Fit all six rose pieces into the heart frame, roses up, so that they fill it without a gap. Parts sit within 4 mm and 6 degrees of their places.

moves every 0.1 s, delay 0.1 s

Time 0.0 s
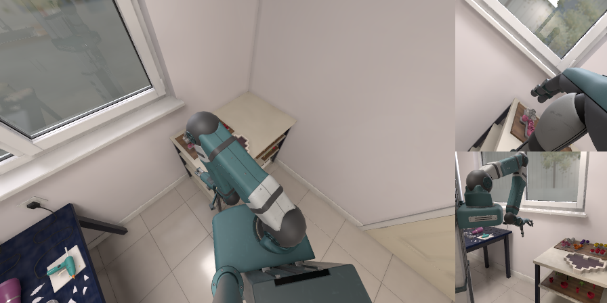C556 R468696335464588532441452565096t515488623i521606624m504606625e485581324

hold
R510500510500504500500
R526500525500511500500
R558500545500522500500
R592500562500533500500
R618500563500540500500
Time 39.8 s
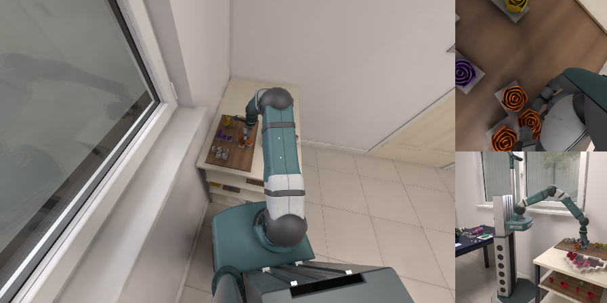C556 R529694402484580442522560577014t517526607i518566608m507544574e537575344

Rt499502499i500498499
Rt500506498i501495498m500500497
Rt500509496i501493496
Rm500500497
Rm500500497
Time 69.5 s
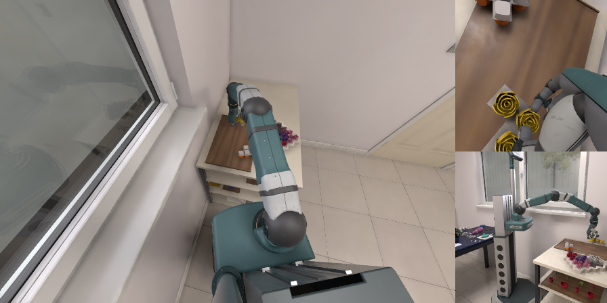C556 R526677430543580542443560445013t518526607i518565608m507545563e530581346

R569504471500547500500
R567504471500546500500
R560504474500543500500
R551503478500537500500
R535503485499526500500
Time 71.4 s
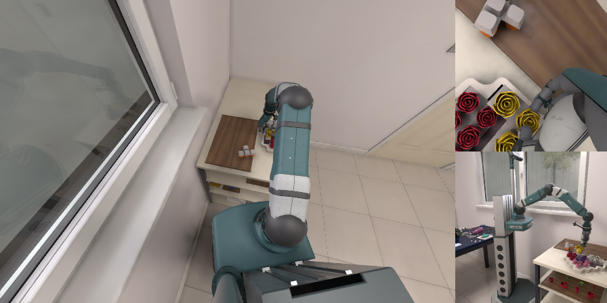C556 R567681411559580488422560518013t518526607i518565608m507545563e550574342

R500513500
R500515499
R500515500
R500514500
R500512500
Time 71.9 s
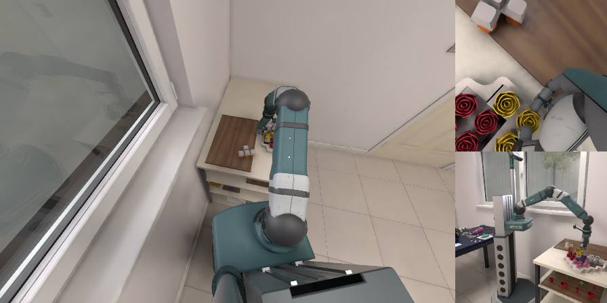C556 R567688411559580486422560518013t518526607i518565608m507545563e550578344

R500509500
R500508500
R500506500
R500504500
R500503500
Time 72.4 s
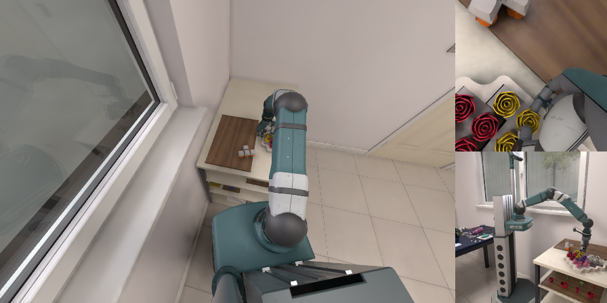C556 R567692411559580486422560518013t518526607i518565608m507545563e550580345

hold
hold
Rt500506498i501493497
Rt500502499i500497499
Rt500499500i500501500
Rt500496500i500504500
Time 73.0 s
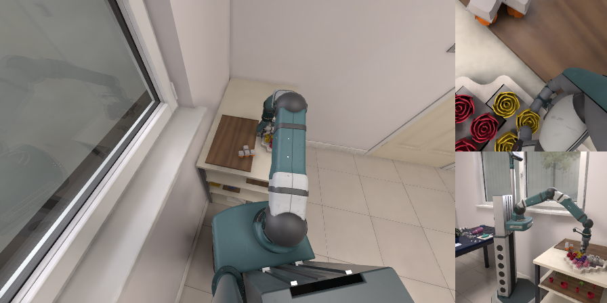C556 R567692411559580487422560518013t518526608i518565608m507545563e550581346

Rt499494500i499506500
Rt499494499i499510500m500499505
Rt499497499i498510500m500498507
Ri498509500m500498508
Rt500501500m500500506
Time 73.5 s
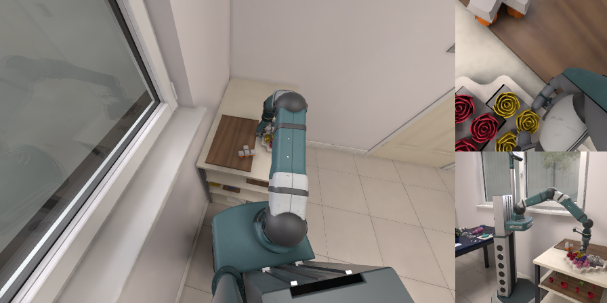C556 R567692411559580487422560518023t517520607i517572607m507543568e550581346

R500501500m500501504
R499500500m500501503
R499498501i499505502
R499496501
R500489500i499502502
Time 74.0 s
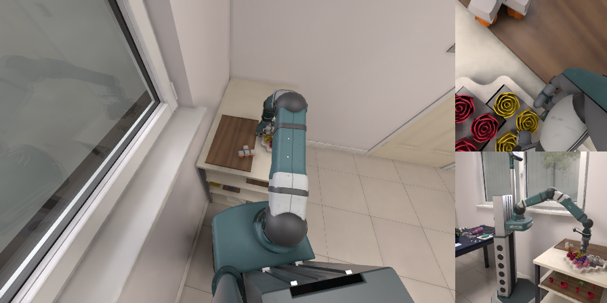C556 R567691411559580486422560518025t517521607i516577607m507544574e550580345

R500482499i500497500
R499473499i501495500
R498470498501500500500i501496499
R494474494504500500500
R488483489507500499500t500498500i500501500
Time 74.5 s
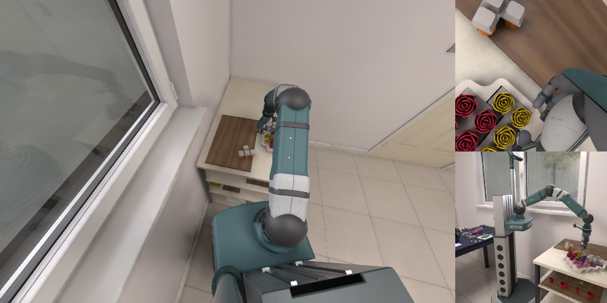C556 R566682410559580487422560518023t517521607i517574608m507544574e549574342

R480492482511500499500
R474497477516500499500
R469499472519499500500
R466499469520499500500
R464500468521499502500
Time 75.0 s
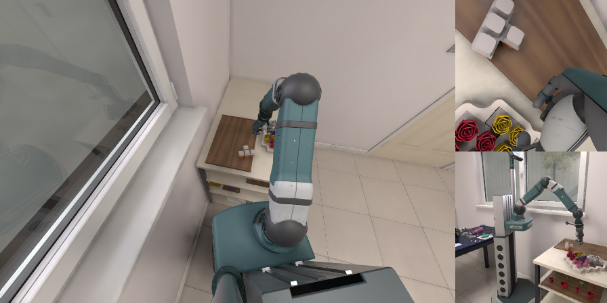C556 R554677400560580509423554533025t517519607i517575608m507544574e542553327

R464500468521499503500
R464500468521499504500
R464501468521498505500
R463506468521498507500
R464511469520497508500
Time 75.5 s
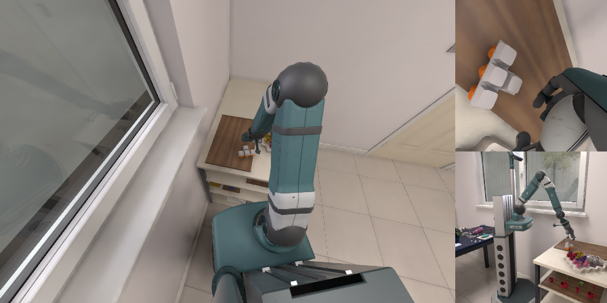C556 R537677385555574539419534548025t517519607i517575608m507544574e534546318

R465518470519497509500
R467524472518496510500
R472527476515496509500
R478526482512497508500
R486522489508498505500
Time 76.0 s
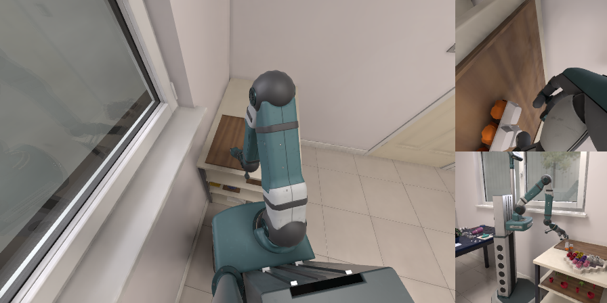C556 R521687372541566563414506550025t517519607i517575608m507544574e523561332

R492516494504499503500
hold
R499503499
hold
hold
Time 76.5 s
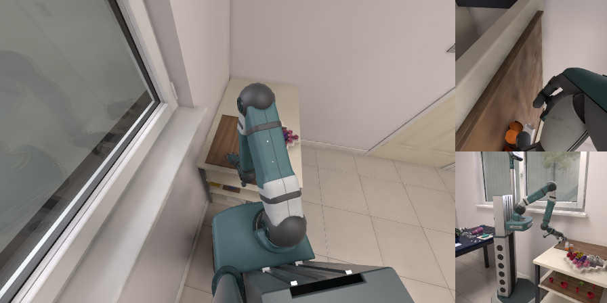C556 R518692370537564567413500549025t517519607i517575608m507544574e521568337

R501504503
R503508505500501500500
R504510507
R505510508500502500500
R506507509500502500500
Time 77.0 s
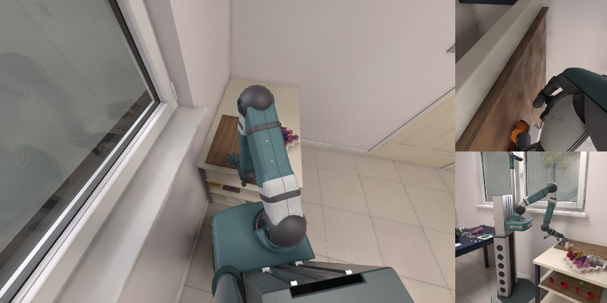C556 R519695372538564566414500550025t517519607i517575608m507544574e521572339

R507505510500502500500
R506502510500502500500
R506500509500502500500
R505499507500502500500
R505500506t500505500i500495500
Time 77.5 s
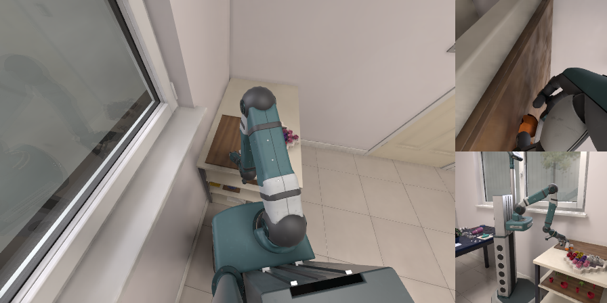C556 R522697377541564565416500554025t517519607i517575608m507544574e524572340

R504500505500501500500
R503500504500501500500i500495500
Ri501495500
Ri501495500
R500499501t501502500i501495500
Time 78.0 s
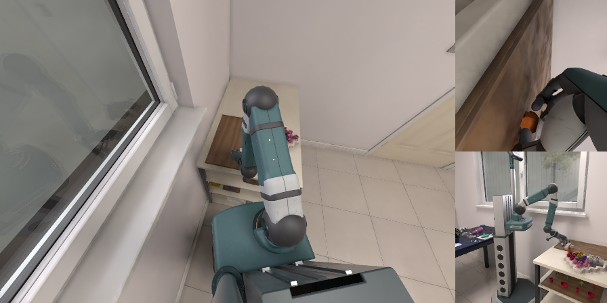C556 R523697379542564564416500555017t517524607i517568608m507544574e525572341

Rt501503500i501495500
Rt500504500i500495500
Rt500504500i500495500
R500499500t500504500i500495500
Rt501504500i501495500
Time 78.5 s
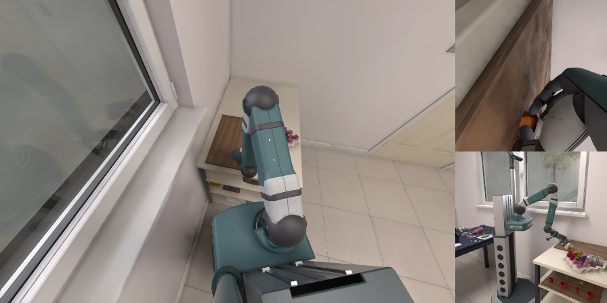C556 R523697379542564564416500555009t517528607i518561608m507544574e525572340

Rt501504500i501495500
Rt500504500i501494500
Rt500504499i501495499
Rt499504499i500496499
R500500499t500497500i499509500
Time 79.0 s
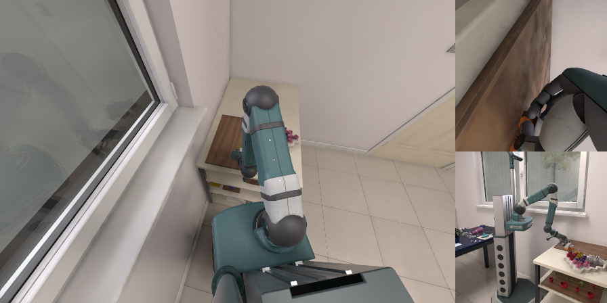C556 R523697379542564564416500555000t518534607i519553608m507544574e525572340

R498500496500499500500t499489501i497518500
R496499493
R494495490500498500500t500492501
R493490489500497500500t500497499
R493486490i500501500
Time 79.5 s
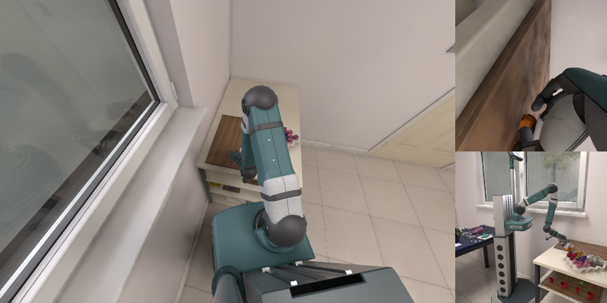C556 R522695376541564565415500553017t517524608i517570608m507544574e523570339

R495484492500498500500
R497489496
hold
hold
R500500500
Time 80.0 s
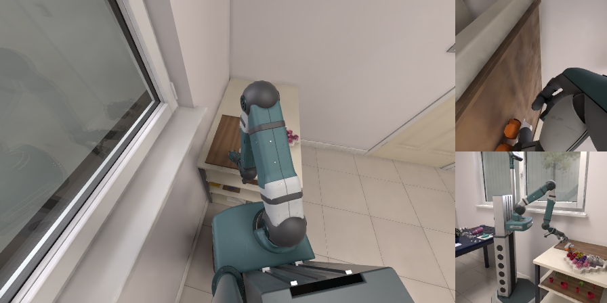C556 R520690373539564566414500551018t517524606i517570608m507544574e523566336

hold
Rt500498504i499503506
Rt501489513i498514514
Rt502476517i498527516
Rt498469513i500530509
Rt499476505
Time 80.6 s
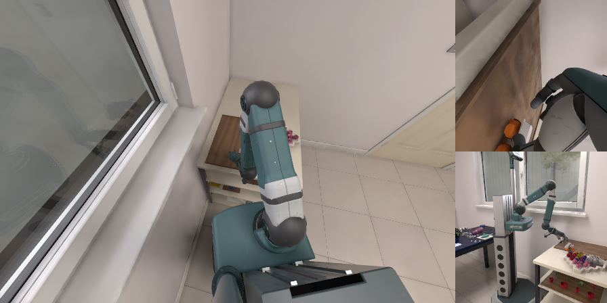C556 R520690373539564566414500551045t519507622i514592625m507544574e523565336

Rt498488500
Rt498495499
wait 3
Rt500499500
hold
Rt500502500i499496501
R500497501499501501500t500514501i499483501
R501492502498502501500t500516501i500484501
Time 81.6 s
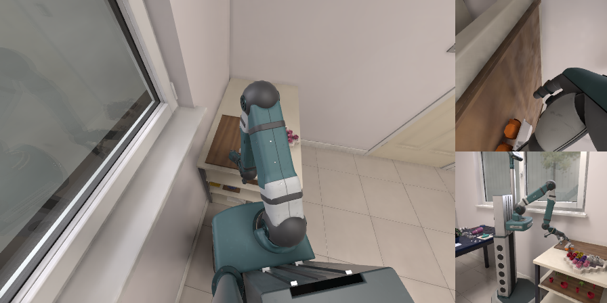C556 R520690373539564566414500551068t515490623i515603625m507544574e523565335

R503486504494505504500t500514501i500488500
R505481506489509507500t500513500i500488500
R509480509484515513500t500514500i500488500
R512483510480522517500t500504500i500496500
R515488511479528521500t500501500i500499500
